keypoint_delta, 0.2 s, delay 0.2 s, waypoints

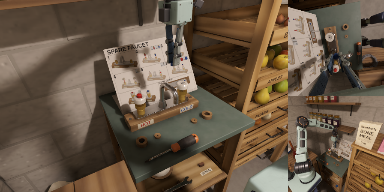R 87 217 576, -1 100 1, 52 1 -86, 18. Base. Camera 474, -4 54 84, 100 8 0

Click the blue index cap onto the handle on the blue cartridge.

R559550550512500484492500516 B500500500
